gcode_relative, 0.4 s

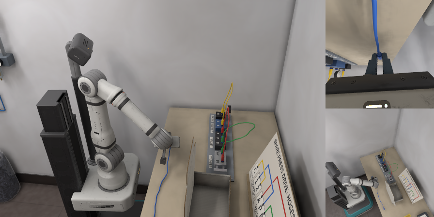R 358 37 45, 11 71 -69, -99 8 -7, 11. Base. Camera 437 -1088 965, -8 84 -54, 100 7 -5

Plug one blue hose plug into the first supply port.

G91 G1 X42.2 Y46.8 Z26.7 A-8.0 B-18.3 C7.7 S0.3
